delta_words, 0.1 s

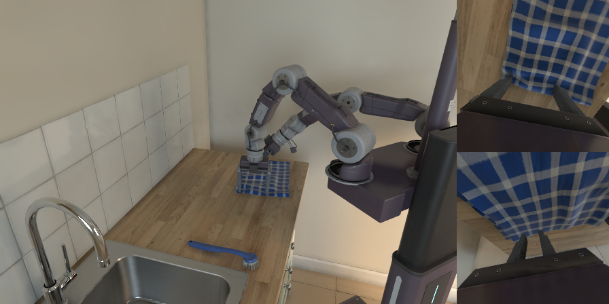R 117 701 1392, -67 74 12, -16 1 -99, 30. L 94 727 1177, -2 100 1, 99 2 -15, 100. Camera 744, -1 43 90, 100 1 0

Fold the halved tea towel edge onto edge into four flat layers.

R left 2 down 7 away 1 tipaway 0 L right 1 down 8 tipright 1 open 1
